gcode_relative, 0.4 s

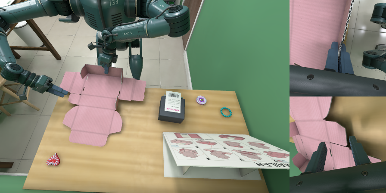R 466 -207 66, 7 67 -74, -8 -74 -67, 45. L 318 -1 80, 25 -26 -93, -96 10 -28, 3. Base. Camera 793 223 670, -48 -1 -88, -3 100 1

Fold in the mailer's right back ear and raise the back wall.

T1 G91 G1 X-0.1 Y-0.7 Z-7.3 A0.7 B0.0 C-0.2 S44.6
T2 G91 G1 X0.0 Y0.0 Z0.0 A0.0 B0.0 C0.0 S0.0
